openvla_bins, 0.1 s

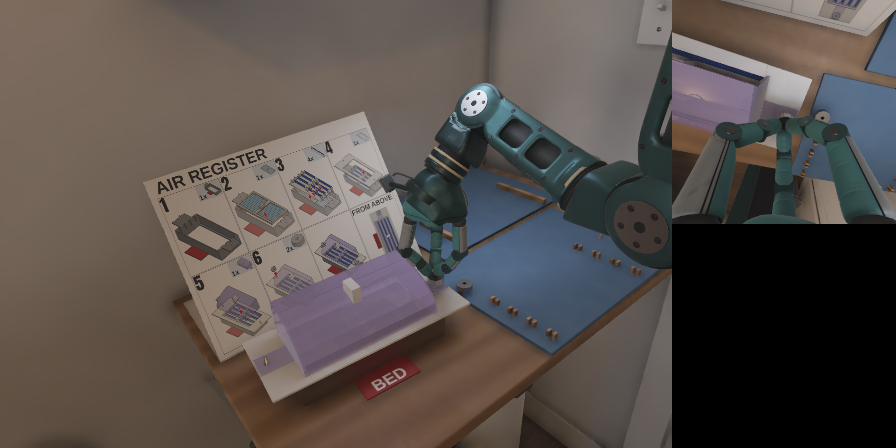R 154 66 734, 8 88 47, 96 -19 20, 4, tips 0 -13 150, 10 6 150, -6 4 150. Base. Camera 525, -12 -86 -49

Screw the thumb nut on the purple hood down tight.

129 128 128 128 119 124 28 128 134 123 122 124 121 135 124 120 128 128 128
